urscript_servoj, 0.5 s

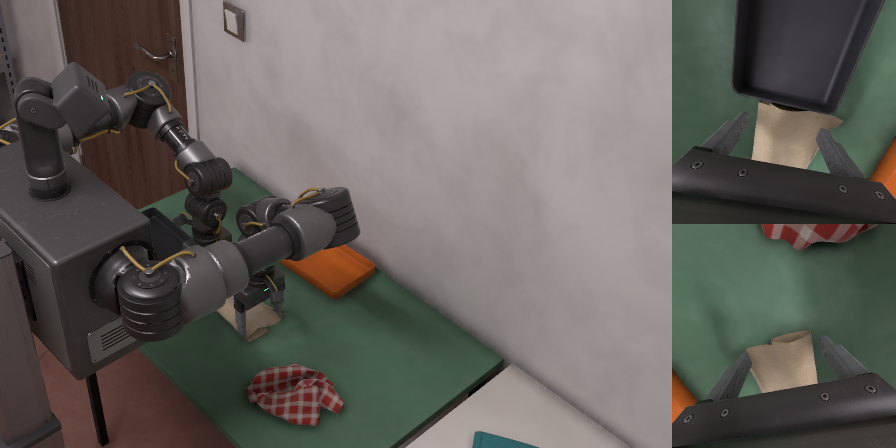R joints 90 6 -121 101 -60 -5 95, 447 -72 823, -1 0 -100, -100 1 1, 94. L joints 88 14 -118 105 -63 -8 89, 448 118 823, 0 0 -100, 100 -2 0, 94. Torso joints 757. Base. Camera -439 -1146 2182, 57 55 -61, 72 -69 5
servoj([1.5733, 0.1030, -2.1044, 1.7713, -1.0477, -0.0941, 1.6544]) # right
rq_move(37) # right
servoj([1.5421, 0.2399, -2.0552, 1.8343, -1.1050, -0.1482, 1.5457]) # left
rq_move(37) # left
set_torso([0.757])
set_base([0.000, 0.000, 0.0000])

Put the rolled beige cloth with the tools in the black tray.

servoj([1.5108, 0.0956, -2.1289, 1.7134, -1.0174, -0.1353, 1.6099]) # right
rq_move(91) # right
servoj([1.4797, 0.2356, -2.0744, 1.7731, -1.0700, -0.1911, 1.4976]) # left
rq_move(90) # left
set_base([0.000, 0.000, 0.0002])
